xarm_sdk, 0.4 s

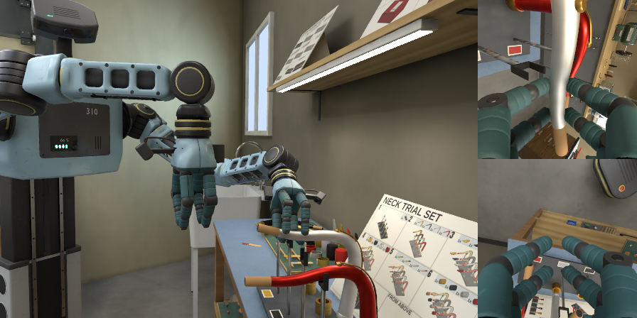R 613 -86 285, 0 0 -100, -84 54 0, 9, tips 19 -13 131, 19 12 131, -19 13 131, -19 -13 131. L 705 101 232, 50 -65 -57, 46 -35 81, 12, tips 19 15 129, 19 -13 130, -19 -13 129, -19 14 129. Base. Camera 1022 -524 427, -58 81 -7, 81 59 1
right.set_servo_cartesian([613.4, -85.9, 285.0, 180.0, 0.0, -122.4])
right.set_gripper_position(68)
right.move_thumb(18.7, -12.6, 131.4)
right.move_index(18.6, 12.5, 131.2)
right.move_middle(-18.6, 12.7, 131.1)
right.move_ring(-18.6, -12.6, 131.2)
left.set_servo_cartesian([705.1, 101.0, 231.7, 124.9, 7.1, 42.7])
left.set_gripper_position(90)
left.move_thumb(18.6, 14.5, 129.0)
left.move_index(18.6, -13.5, 129.6)
left.move_middle(-18.6, -12.6, 129.2)
left.move_ring(-18.6, 13.7, 129.5)
base.move(0.0, 0.0, 0.0)

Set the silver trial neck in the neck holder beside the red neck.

right.set_servo_cartesian([612.8, -86.3, 285.2, 180.0, 0.0, -122.4])
right.set_gripper_position(65)
right.move_thumb(18.7, -12.8, 131.5)
right.move_index(18.6, 11.7, 130.8)
right.move_middle(-18.6, 12.7, 131.3)
right.move_ring(-18.6, -12.5, 131.2)
left.set_servo_cartesian([688.4, 86.1, 210.5, 124.8, 0.4, 42.7])
left.set_gripper_position(0)
left.move_thumb(18.2, -6.1, 118.9)
left.move_index(17.6, 18.6, 109.6)
left.move_middle(-19.6, 18.3, 110.3)
left.move_ring(-19.6, -18.5, 109.4)
base.move(-0.1, 0.0, 0.0)
